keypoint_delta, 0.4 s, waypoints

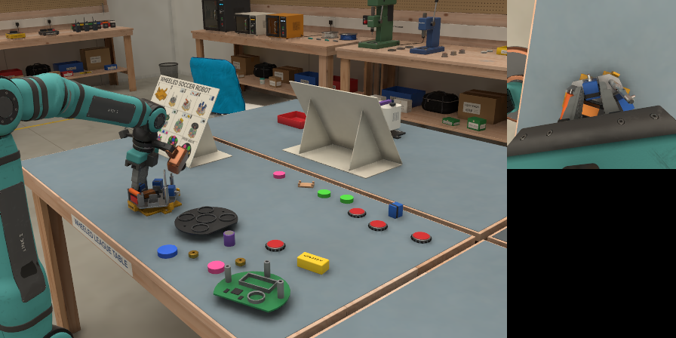R -371 605 1566, -24 97 10, 36 0 93, 30. Base. Camera 670, -1 34 94, 100 4 0

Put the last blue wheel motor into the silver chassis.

R534404493506501500503500501 B500500500
